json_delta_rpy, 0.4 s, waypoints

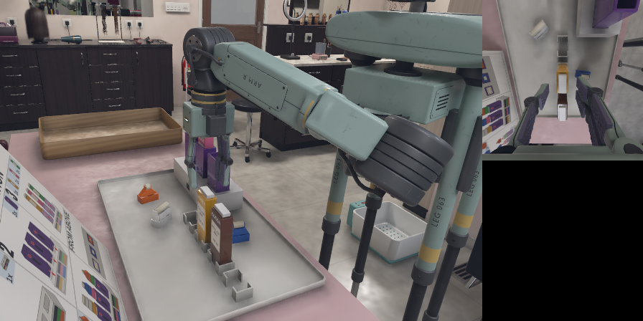R 568 -157 1018, 0 0 -100, -96 27 0, 48. Base. Camera 978 371 1343, -63 -67 -40, -74 67 5

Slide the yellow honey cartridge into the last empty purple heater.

{"arm": {"position": {"x": 0.7, "y": -1.3, "z": -26.5}}, "base": {"forward": 0.0, "left": 0.1, "turn_left": 0.0}}
